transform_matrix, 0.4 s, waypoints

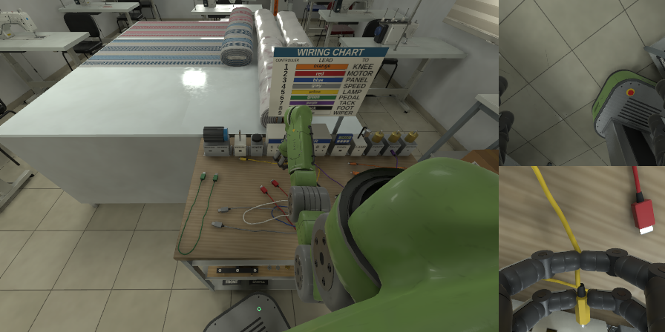R 496 -458 58, 1 1 -100, 17 99 1, 0, tips 19 -6 130, 18 4 130, -18 11 129, -18 -12 129. L 299 499 26, 0 0 -100, 38 -93 0, 126, tips 18 74 147, 18 -74 147, -18 -74 147, -18 74 147. Base. Head -30 50. Camera 99 -39 707, 56 -32 -76, -50 -87 0
right matrix: -0.985 0.172 0.005 0.496 0.172 0.985 0.009 -0.458 -0.004 0.010 -1.000 0.058; gripper: 0.000; thumb: 0.019 -0.006 0.130; index: 0.018 0.004 0.130; middle: -0.018 0.011 0.129; ring: -0.018 -0.012 0.129
left matrix: 0.926 0.378 -0.003 0.299 0.378 -0.926 0.001 0.499 -0.002 -0.002 -1.000 0.026; gripper: 0.126; thumb: 0.018 0.074 0.147; index: 0.018 -0.074 0.147; middle: -0.018 -0.074 0.147; ring: -0.018 0.074 0.147
base: 0.000 0.000 0.000
head: -0.524 0.868

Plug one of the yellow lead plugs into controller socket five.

right matrix: -0.881 0.473 -0.001 0.479 0.473 0.881 0.001 -0.521 0.001 0.001 -1.000 0.043; thumb: 0.019 0.009 0.118; index: 0.018 -0.020 0.110; middle: -0.018 -0.013 0.112; ring: -0.018 0.012 0.112
left matrix: 0.926 0.378 -0.003 0.299 0.378 -0.926 0.002 0.499 -0.002 -0.003 -1.000 0.026
